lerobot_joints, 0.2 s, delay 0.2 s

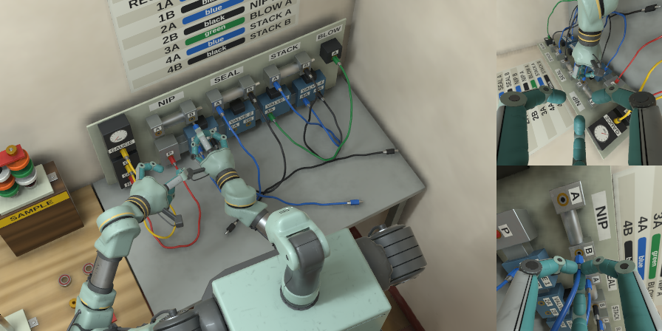R joints 17 -6 -25 83 -56 -27 116, 662 -25 215, 100 9 0, 6 -70 71, 5, tips 0 -12 133, 9 6 133, -8 5 133. L joints 26 32 -19 131 79 -84 39, 500 101 331, 58 -67 -46, -47 19 -86, 42, tips 0 28 133, 25 -15 133, -25 -14 132. Torso joints 510. Base. Camera -330 243 1761, 47 -19 -86, -39 -92 -1
{"right_j1.pos": 17.1, "right_j2.pos": -5.5, "right_j3.pos": -25.3, "right_j4.pos": 82.7, "right_j5.pos": -56.4, "right_j6.pos": -27.0, "right_j7.pos": 115.6, "right_grip.pos": 4, "right_thumb_x.pos": 0.0, "right_thumb_y.pos": -11.6, "right_thumb_z.pos": 133.1, "right_index_x.pos": 8.9, "right_index_y.pos": 6.0, "right_index_z.pos": 133.5, "right_middle_x.pos": -7.8, "right_middle_y.pos": 4.9, "right_middle_z.pos": 133.3, "left_j1.pos": 25.8, "left_j2.pos": 32.2, "left_j3.pos": -18.7, "left_j4.pos": 130.5, "left_j5.pos": 78.7, "left_j6.pos": -84.4, "left_j7.pos": 38.5, "left_grip.pos": 29, "left_thumb_x.pos": 0.0, "left_thumb_y.pos": 28.5, "left_thumb_z.pos": 132.6, "left_index_x.pos": 25.2, "left_index_y.pos": -14.8, "left_index_z.pos": 132.7, "left_middle_x.pos": -25.3, "left_middle_y.pos": -14.0, "left_middle_z.pos": 132.3, "t1.pos": 509.9, "forward.pos": 0.0, "left.pos": 0.0, "turn_left.pos": 0.0}

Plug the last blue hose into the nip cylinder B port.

{"right_j1.pos": 17.6, "right_j2.pos": -5.7, "right_j3.pos": -25.1, "right_j4.pos": 81.9, "right_j5.pos": -56.7, "right_j6.pos": -26.7, "right_j7.pos": 115.8, "right_grip.pos": 5, "right_thumb_x.pos": 0.0, "right_thumb_y.pos": 5.4, "right_thumb_z.pos": 119.9, "right_index_x.pos": -13.0, "right_index_y.pos": -6.9, "right_index_z.pos": 112.3, "right_middle_x.pos": 13.3, "right_middle_y.pos": -7.9, "right_middle_z.pos": 112.1, "left_j1.pos": 9.7, "left_j2.pos": 25.4, "left_j3.pos": -7.4, "left_j4.pos": 132.8, "left_j5.pos": 72.1, "left_j6.pos": -69.0, "left_j7.pos": 35.8, "left_grip.pos": 29, "left_thumb_x.pos": 0.0, "left_thumb_y.pos": 28.4, "left_thumb_z.pos": 132.6, "left_index_x.pos": 25.3, "left_index_y.pos": -15.2, "left_index_z.pos": 133.2, "left_middle_x.pos": -25.7, "left_middle_y.pos": -14.5, "left_middle_z.pos": 132.2, "t1.pos": 509.7, "forward.pos": 0.0, "left.pos": 0.3, "turn_left.pos": 0.0}
